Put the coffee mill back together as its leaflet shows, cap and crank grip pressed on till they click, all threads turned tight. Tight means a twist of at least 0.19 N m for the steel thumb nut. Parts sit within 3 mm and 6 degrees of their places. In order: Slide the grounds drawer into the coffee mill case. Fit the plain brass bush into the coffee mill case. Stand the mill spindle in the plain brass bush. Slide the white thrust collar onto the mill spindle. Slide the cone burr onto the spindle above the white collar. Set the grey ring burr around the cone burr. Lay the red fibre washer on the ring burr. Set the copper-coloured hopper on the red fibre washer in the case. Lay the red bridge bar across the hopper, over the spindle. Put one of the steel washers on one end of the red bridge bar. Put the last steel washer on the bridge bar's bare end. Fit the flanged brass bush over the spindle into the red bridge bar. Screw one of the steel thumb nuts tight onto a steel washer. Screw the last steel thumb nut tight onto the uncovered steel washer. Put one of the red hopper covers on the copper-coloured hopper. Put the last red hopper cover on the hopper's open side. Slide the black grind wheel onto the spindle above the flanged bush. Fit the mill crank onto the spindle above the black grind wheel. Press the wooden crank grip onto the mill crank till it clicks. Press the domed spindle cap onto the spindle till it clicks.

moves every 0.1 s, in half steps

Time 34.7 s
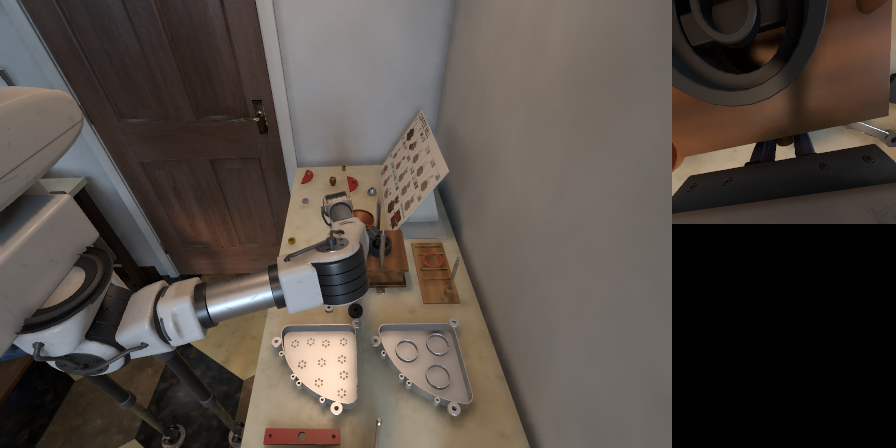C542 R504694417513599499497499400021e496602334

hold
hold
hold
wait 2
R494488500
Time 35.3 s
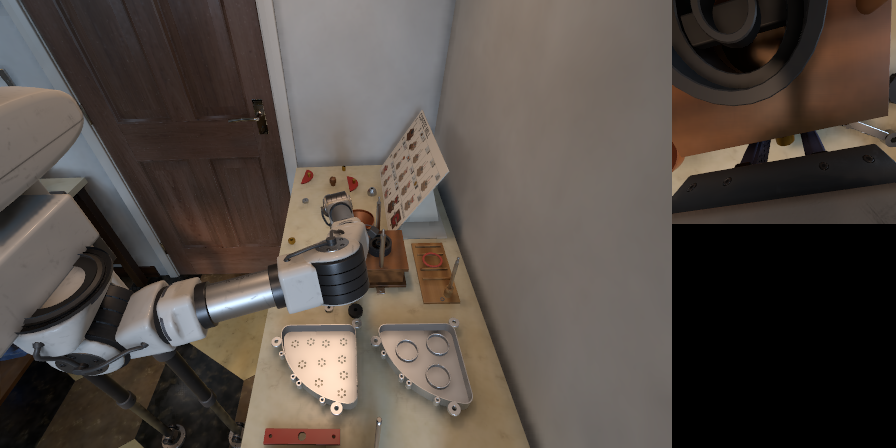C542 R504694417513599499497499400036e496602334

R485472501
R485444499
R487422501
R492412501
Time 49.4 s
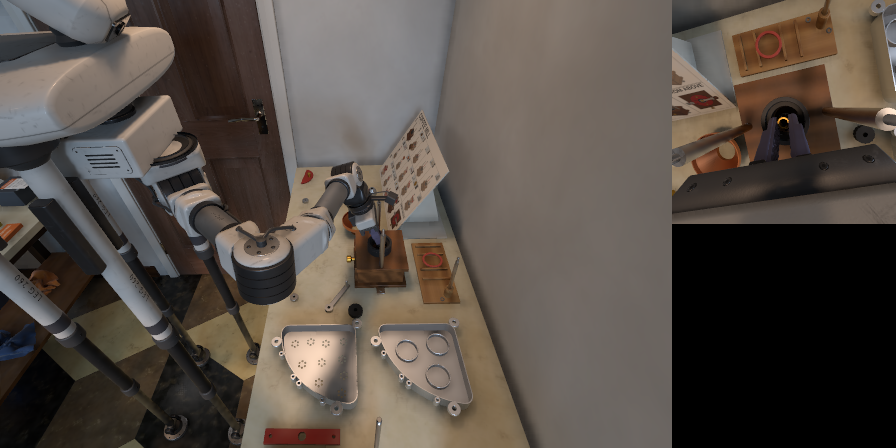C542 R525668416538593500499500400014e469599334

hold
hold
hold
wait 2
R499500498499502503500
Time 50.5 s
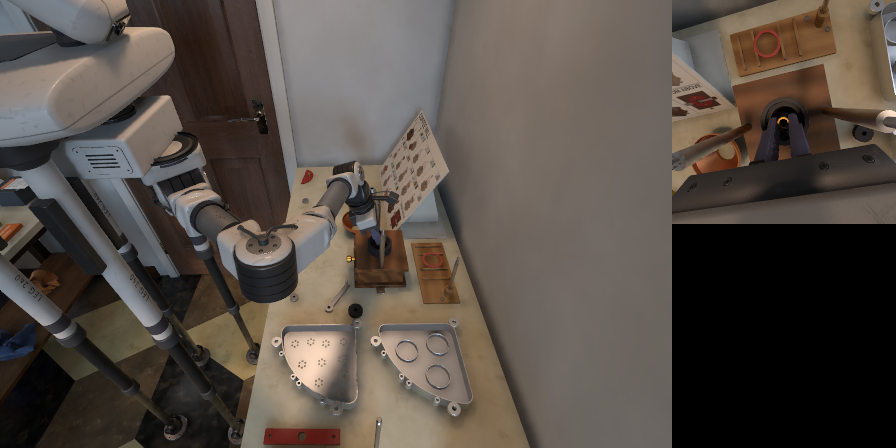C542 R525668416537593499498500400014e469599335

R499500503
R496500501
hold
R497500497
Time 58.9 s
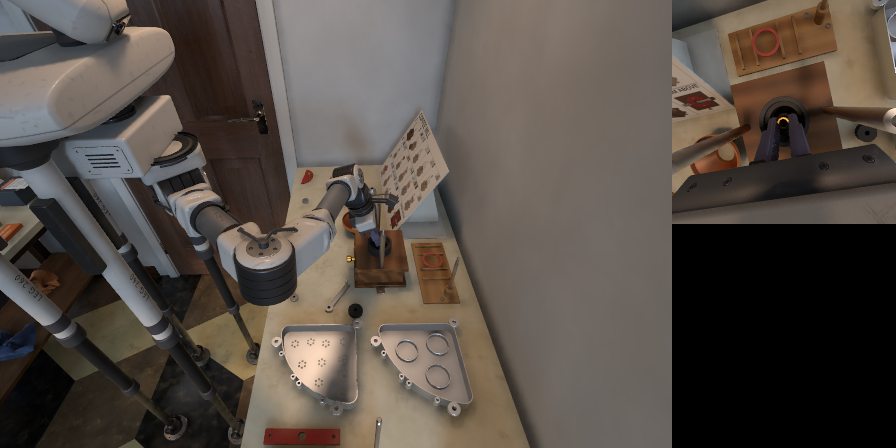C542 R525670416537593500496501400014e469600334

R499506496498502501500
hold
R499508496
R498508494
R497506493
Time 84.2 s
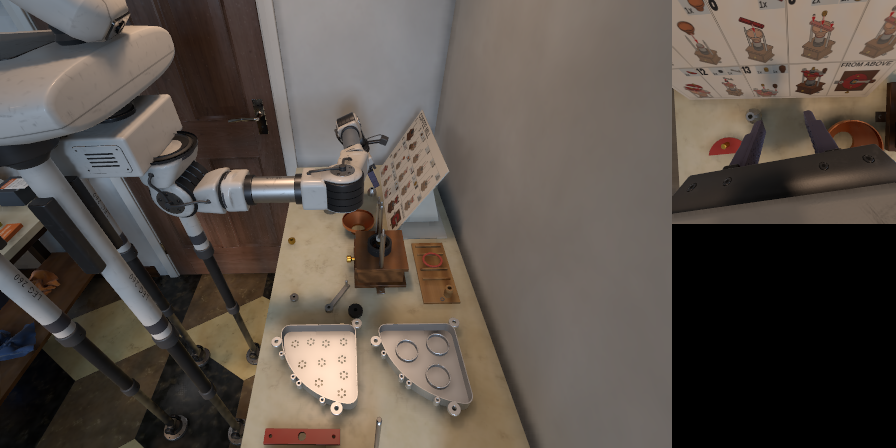C542 R528669491537593506518500402054e500609400

R502568585502494499500
R504564580502494499500
R504548561502494499500
R502530538
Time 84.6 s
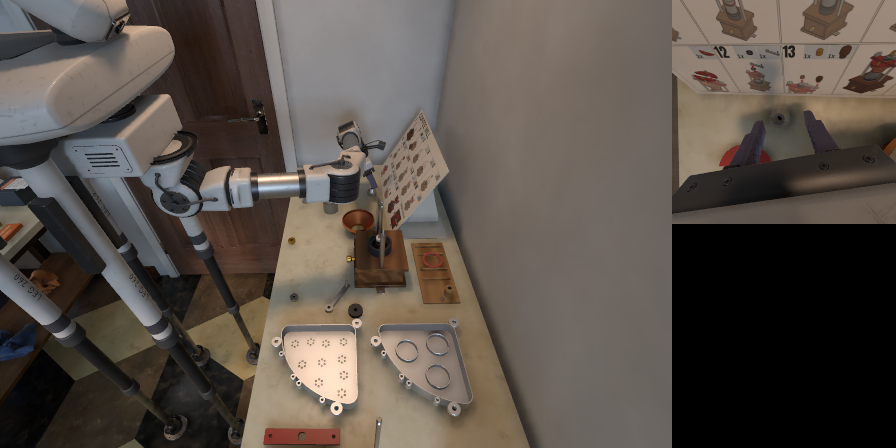C542 R528684510537593508523500403054e498616416

R500514517
hold
R502498499500500500500
hold
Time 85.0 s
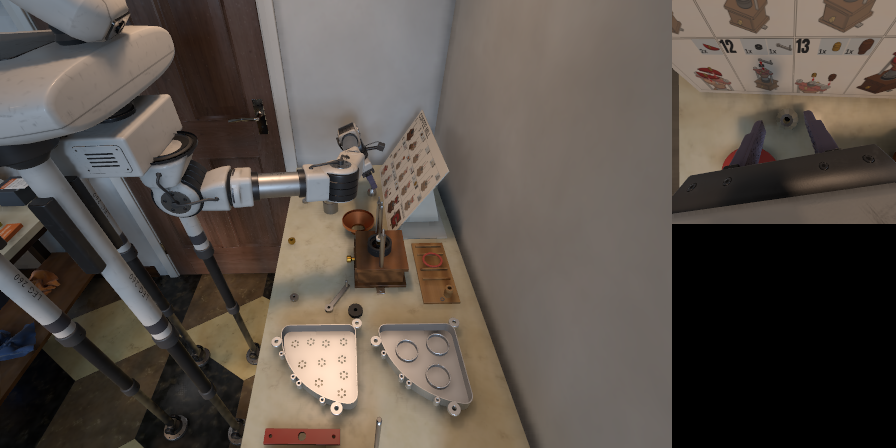C542 R528686512537593509523500403054e498617418

R500502500
R499512498
R501526497500498500500
R501536497
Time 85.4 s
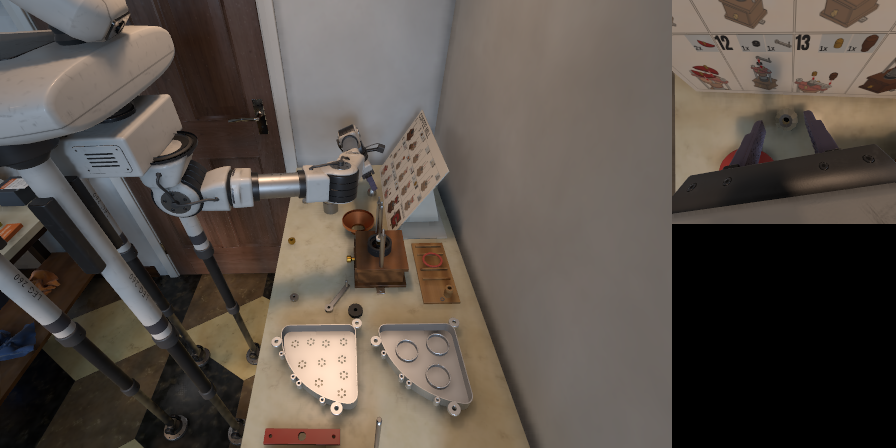C542 R528688512537593509524500403054e497619418

R499542498
R499538498
R500528500
R498516501
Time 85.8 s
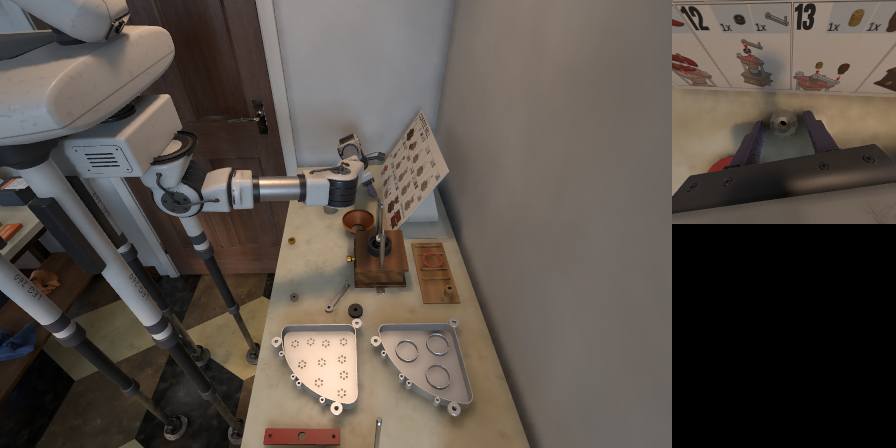C542 R529696511537593509524500403054e497623418

hold
hold
R500500500500500500460
R500500500500500500460
R500500500500500500460
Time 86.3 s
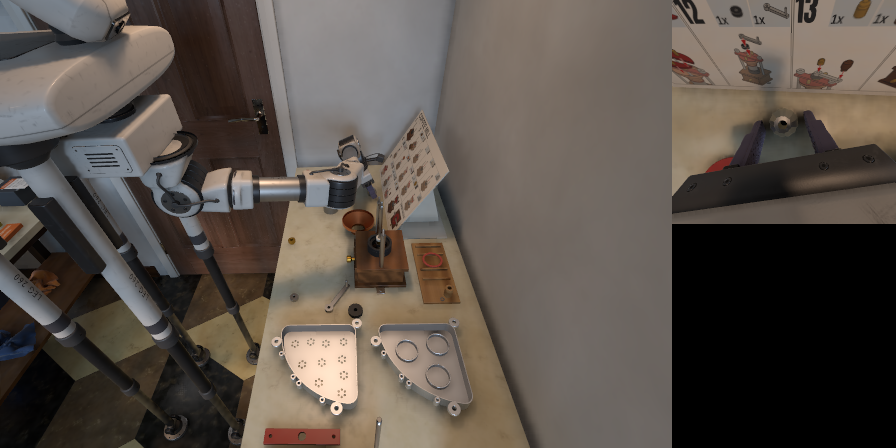C542 R528697511537593509524500403050e497623418

hold
R500500500500500500460
R500500500500500500490
R500500500500500500490
R500500500500500500490
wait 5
R502484499
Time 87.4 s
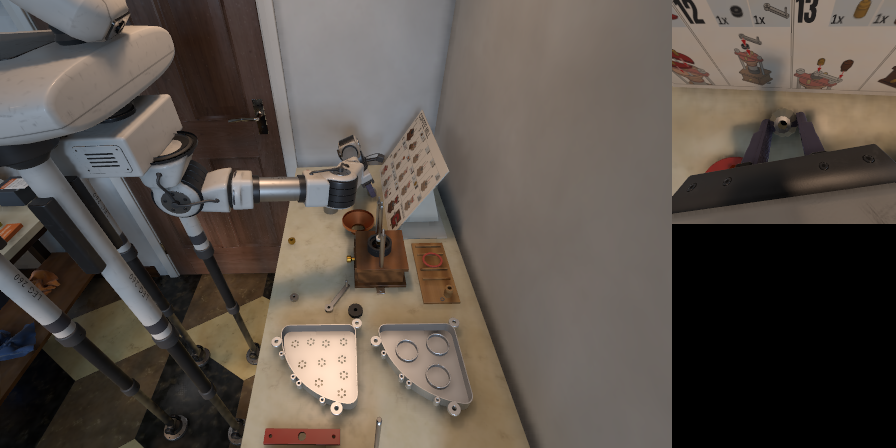C542 R528697511537593509524500403035e497623418

R501466497
R500442478500502500500
R496426456500504500500
R495422436500506500500
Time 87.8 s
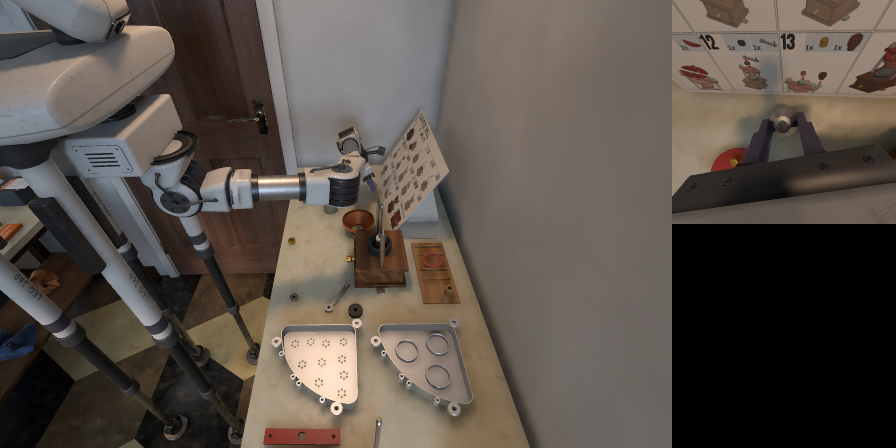C542 R528686507537593509523500403035e498617413

R494428421500506500500
R494432417498506501500
R493432415498506501500
R492432417500508500500
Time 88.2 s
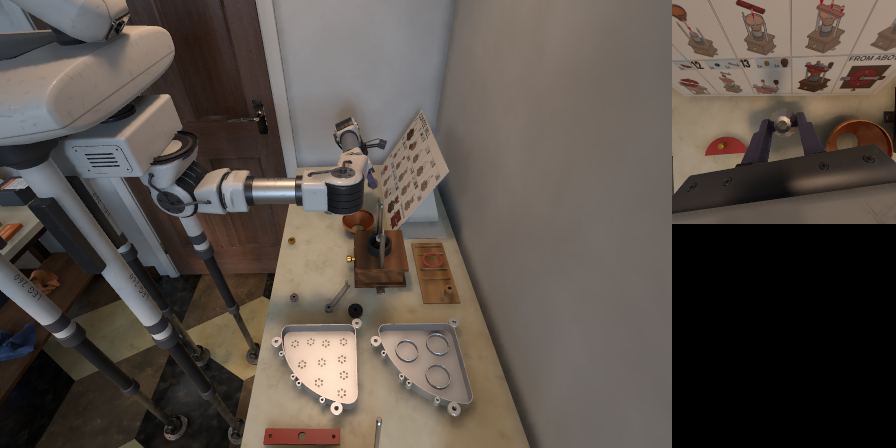C542 R526671489537593507519500402035e499609396

R493432415500508500500
R493432415501508502500
R494430417500508500500
R492432417498506501500
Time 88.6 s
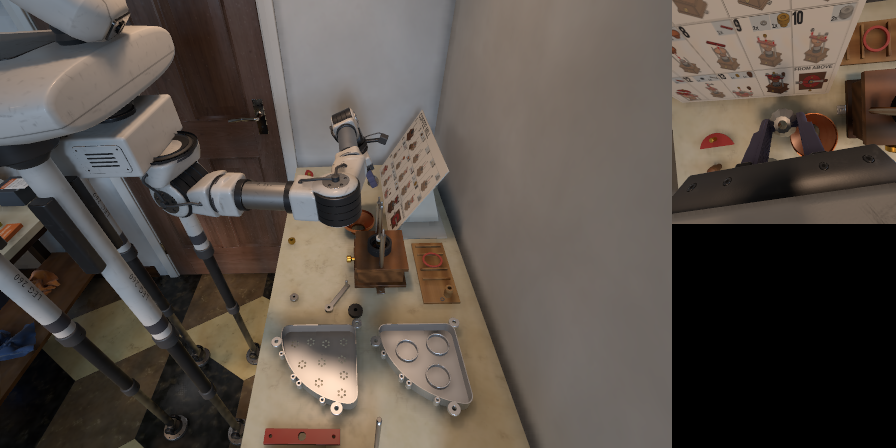C542 R525656471538593505513500401035e496601378

R492432416498506501500e472470427
R493432415500508500500e468474427
R493432415500508500500e464472426
R493434413500506500500e459476426
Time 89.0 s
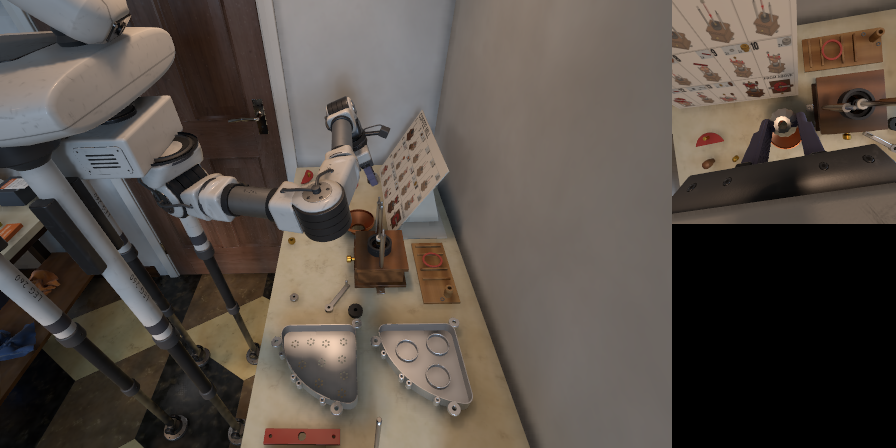C542 R523642453538593503508500400035e489595362

R492438411500506500500
R492446407498508501500
R494456404498508501500
R491472403500508500500
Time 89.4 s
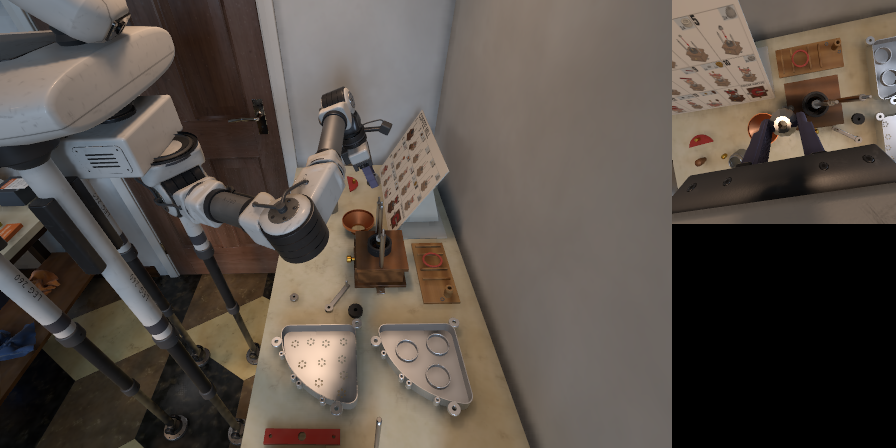C542 R521630433538593501503500400035e478591346

R490488405500508500500
R494500427500506500500
R496506455500504500500
R499506479
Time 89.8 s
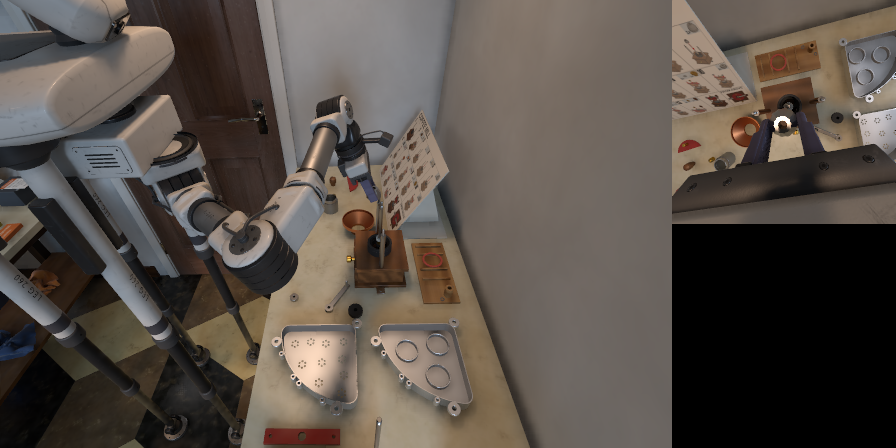C542 R519629417538593500499500400035e467593334

hold
hold
hold
R503500501501502502500
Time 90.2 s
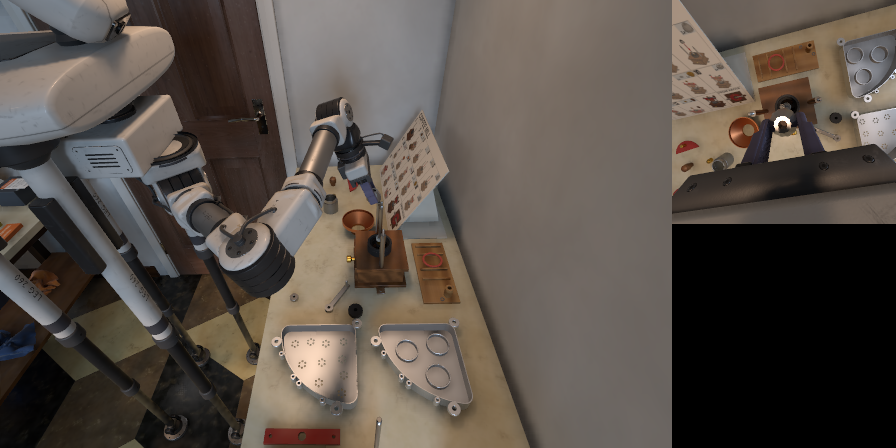C542 R519630416538593499498500400035e467593334

R506500500501502504500
R509502501502500506500
R509504501
R509504501503500503500
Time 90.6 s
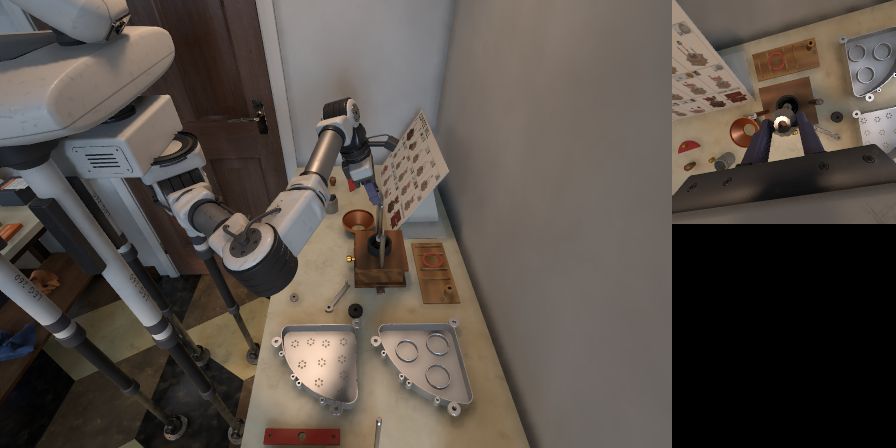C542 R521630417535594500498501400035e468594334

R509502501504500505500
R511502500504500505500
R511502500503500503500
R509504501501500504500
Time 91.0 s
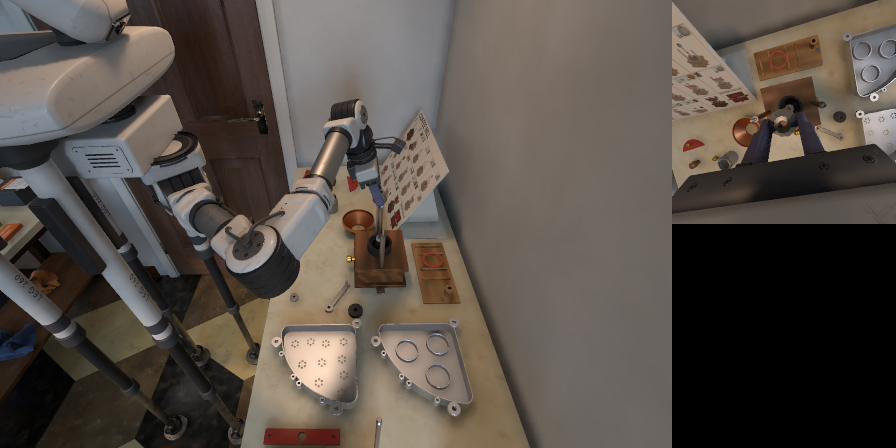C542 R523631417532595503498504400035e468595334

R508504499502500506500
R508504499
R506504500503500501500
R503508501
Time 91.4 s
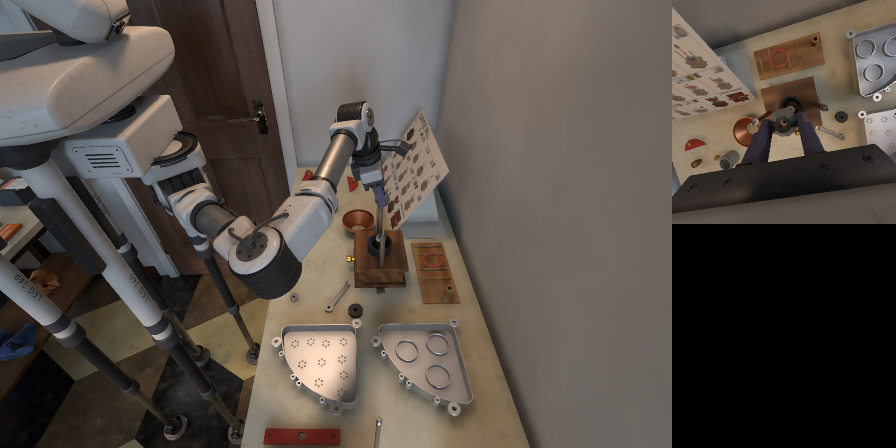C542 R525632417529595505498506400035e469597335

R500510500
R500510500
R500510500
R500510500
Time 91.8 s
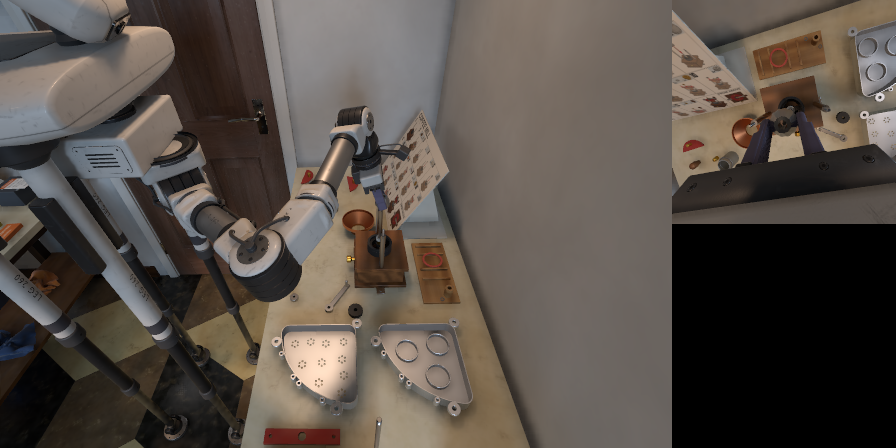C542 R525634417529595505498505400035e469598335

R500510500
R500510500
R501510497
R503510497
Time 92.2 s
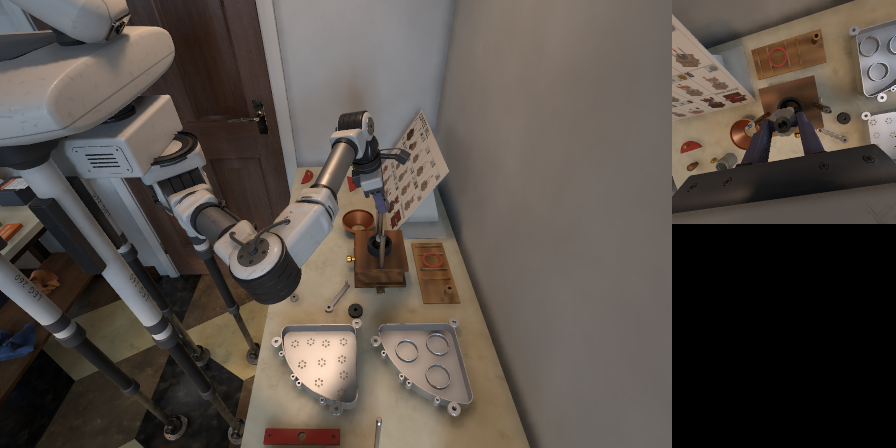C542 R525637416529595505498505400035e469599334

R502510499
R500510500
R498508501497500497500
R498506501495500491500
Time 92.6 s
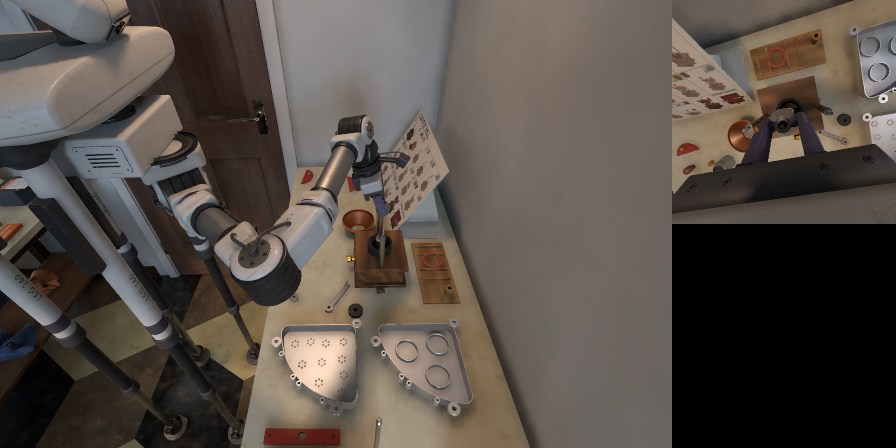C542 R525639416530595504497505400035e469600334

R497506503493500488500
R498504501495500491500
R498500501
hold
hold
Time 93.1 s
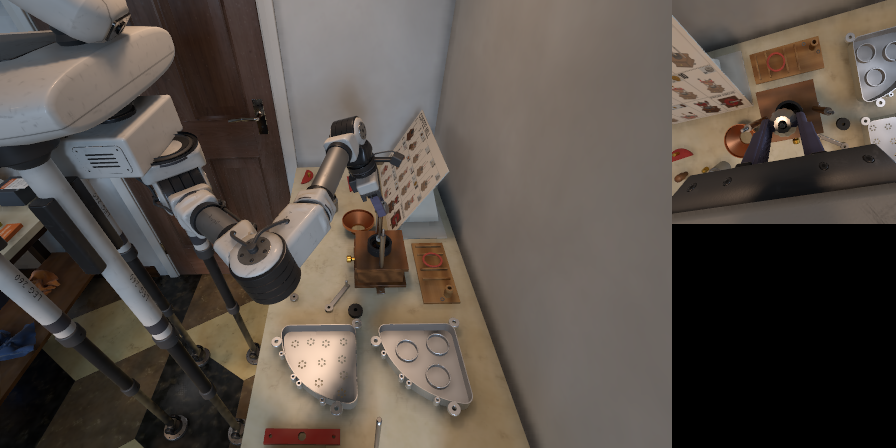C542 R525640417536593500498501400035e469599334

R500510500499500498500
R502526499498500494500e500516500
R500554500e499532496
R498576501e499540498
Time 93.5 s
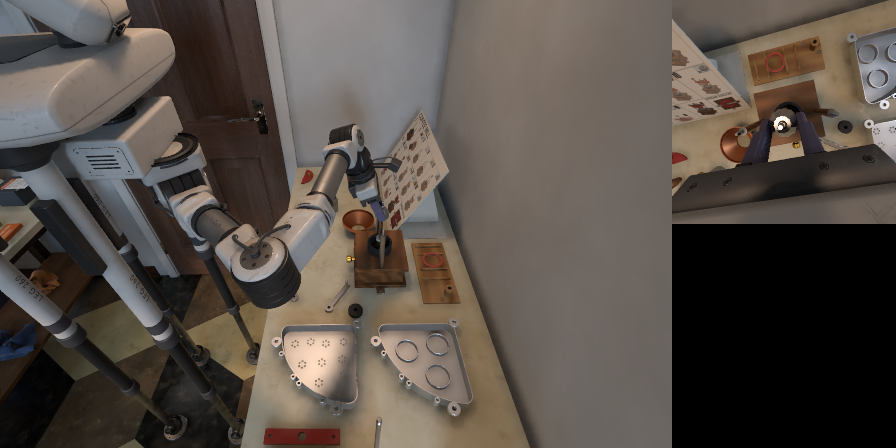C542 R525647417538593499498500400035e469603334

R500582500
R498578501
R498556501
R498534501
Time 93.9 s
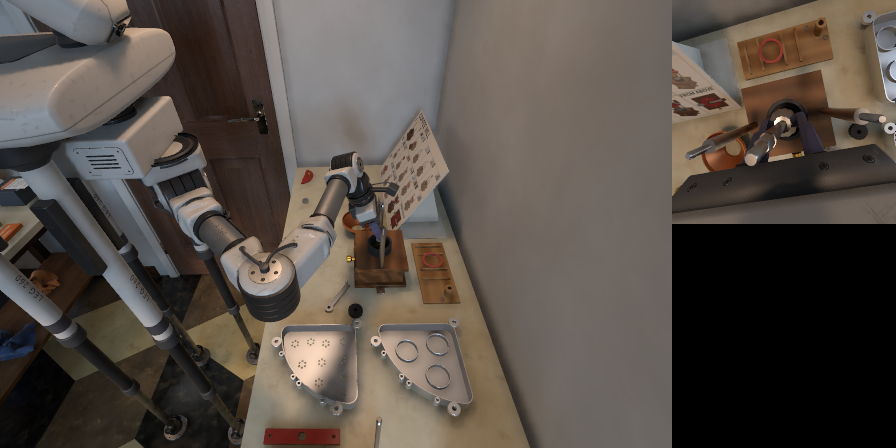C542 R525662417538593499498500400035e468610334

R500514500
hold
hold
hold
R500500500500500500512
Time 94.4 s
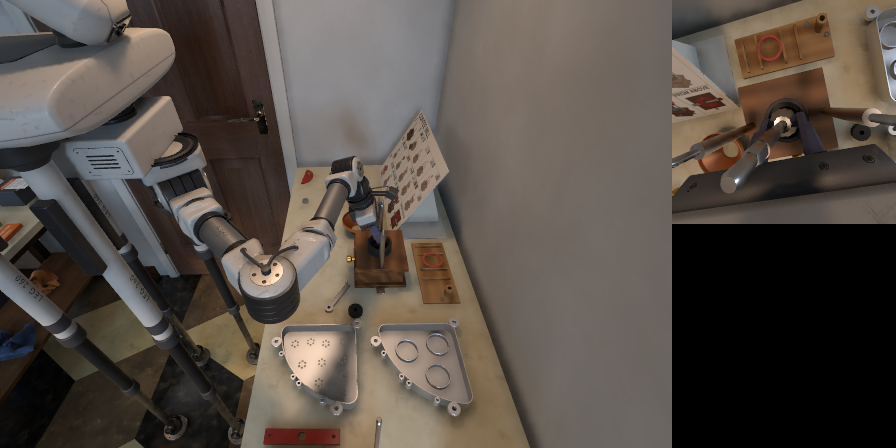C542 R525665416538593499498500400035e468611334

hold
hold
hold
hold
hold
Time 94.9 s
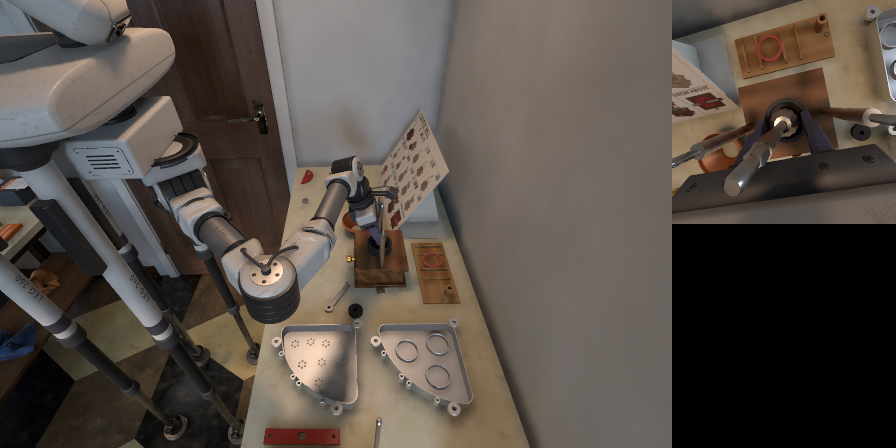C542 R525665417538593499498500400047e468611334

R500484500
R500464500
R500438500
R500414500
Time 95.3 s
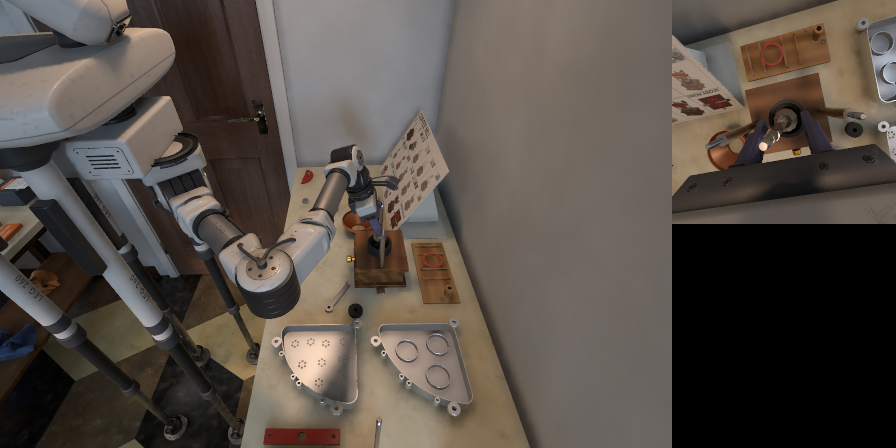C542 R525654417538593499498500400047e468608334

R502400499
R500398500498500501525
R494402513498496501500
R486412531500492500500
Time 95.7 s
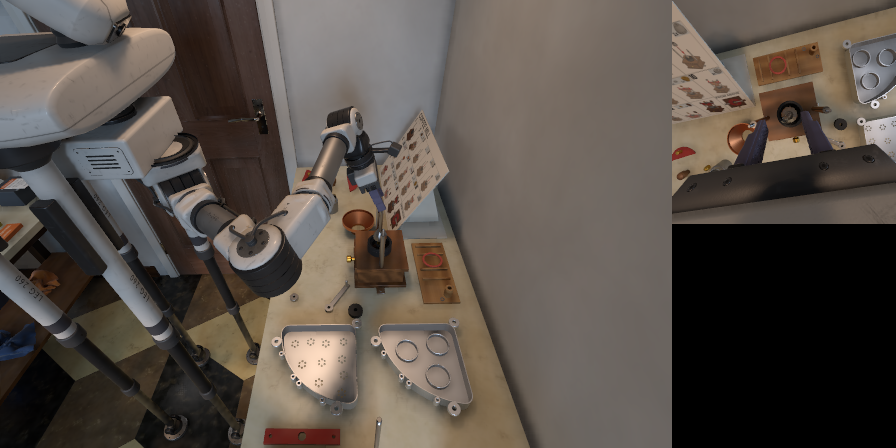C542 R524635418538593499499500400047e469596335

R474442555500482500500
R462476574500474500500e535492536
R458516582500472500500
R459544579500474500500
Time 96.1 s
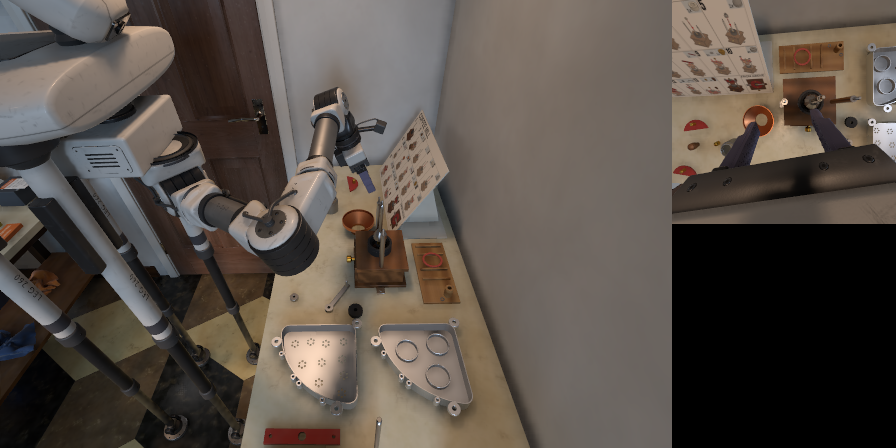C542 R516630434537593506518499402072e476593343

R461560577501478502500
R460564575501480502500
R462566574502478499500
R462566574502476499500
